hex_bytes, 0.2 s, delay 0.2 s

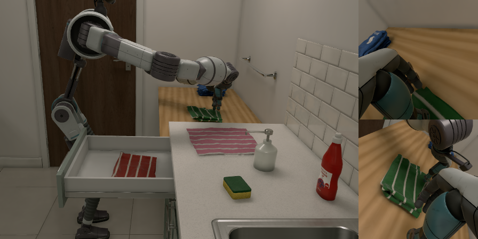R 253 563 1890, 0 100 2, -4 -2 100, 46, tips 22 25 153, 29 91 154, 6 91 154. L 279 652 2165, 2 100 2, -43 2 -90, 45, tips 21 -25 153, 30 -91 154, 6 -91 154. Base. Camera 1503, 2 33 94, 100 -5 0

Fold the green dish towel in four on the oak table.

8008008008008008009DE8008008008008008008008008007FD7FC85E8008008009EE800800800800800800800800800800800800
